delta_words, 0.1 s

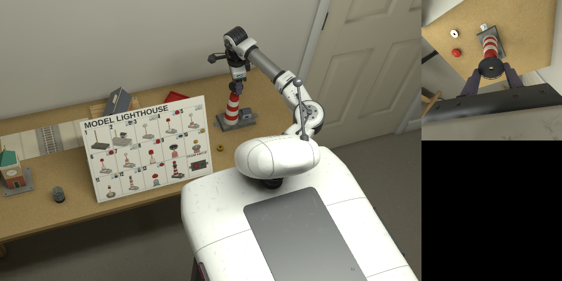R 196 1340 1279, 14 99 1, -16 1 99, 52. Base. Camera 1548, 6 79 61, 100 -7 0

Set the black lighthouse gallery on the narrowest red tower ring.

R down 2 close 8 B500500500
